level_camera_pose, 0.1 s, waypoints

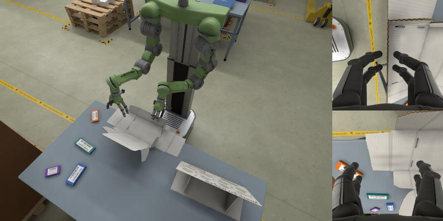R -327 1044 770, -8 99 -13, 89 1 -46, 126, tips 19 -74 146, 18 74 147, -18 74 147, -18 -74 147. L -40 1096 738, -17 93 -32, -44 -36 -82, 26, tips 18 21 146, 18 -21 146, -18 -21 147, -18 21 147. Base. Camera 1959, 2 80 59, 100 -2 0
R418761442492599487589501454126t500500500i500500500m500500500r500500500 L490774434483593468456464418026t500500500i500500500m500500500r500500500 B500500500

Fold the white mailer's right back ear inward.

Ri500500501 L490773435483593468457464418026m500499500 B500500499
